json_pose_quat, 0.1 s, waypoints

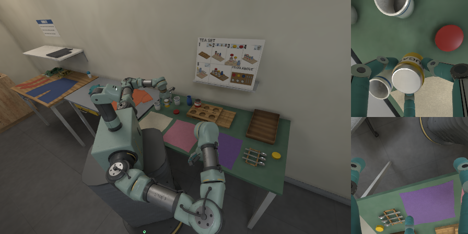R 410 -190 197, 0 0 -100, 0 100 0, 142, tips 0 -82 147, 71 41 147, -71 41 147. L 304 536 93, 6 25 -97, 73 -67 -12, 42, tips 0 29 146, 25 -14 146, -25 -15 146. Base. Camera 271 -587 892, 6 75 -66, 97 -19 -13
{"right": {"position": [0.410, -0.190, 0.197], "rotation": [0.001, 0.000, -1.000, 0.001], "gripper": 0.142, "thumb": [0.000, -0.082, 0.147], "index": [0.071, 0.041, 0.147], "middle": [-0.071, 0.041, 0.147]}, "left": {"position": [0.304, 0.536, 0.093], "rotation": [0.102, -0.911, -0.393, -0.078], "gripper": 0.042, "thumb": [0.000, 0.029, 0.146], "index": [0.025, -0.014, 0.146], "middle": [-0.025, -0.015, 0.146]}, "base": [0.000, 0.000, 0.000]}

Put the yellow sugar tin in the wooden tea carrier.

{"right": {"position": [0.410, -0.191, 0.197], "rotation": [0.001, 0.000, -1.000, 0.000]}, "left": {"position": [0.352, 0.500, 0.100], "rotation": [0.087, -0.955, -0.270, -0.088], "gripper": 0.028, "thumb": [0.000, 0.017, 0.141], "index": [0.009, -0.006, 0.139], "middle": [-0.009, -0.005, 0.139]}, "base": [0.001, 0.000, -0.001]}
